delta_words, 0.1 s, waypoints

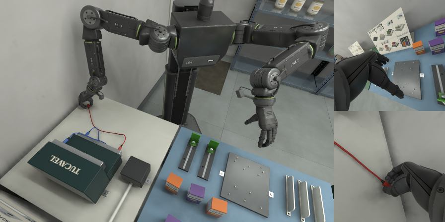R -418 786 685, -6 99 13, -92 -1 -38, 15, tips 12 27 104, 20 57 106, 5 53 105, -8 34 56, -18 33 50. L 352 516 348, 0 100 0, -24 0 97, 81, tips 13 10 103, 18 -89 104, 3 -90 105, -11 -90 102, -24 -88 86. Base. Camera 800, 5 76 65, 100 -6 0

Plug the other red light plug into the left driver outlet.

R right 1 down 2 tipright 1 close 4t500499500i500496499m501499500r500500500l500500499 L up 1 near 1 B500500500
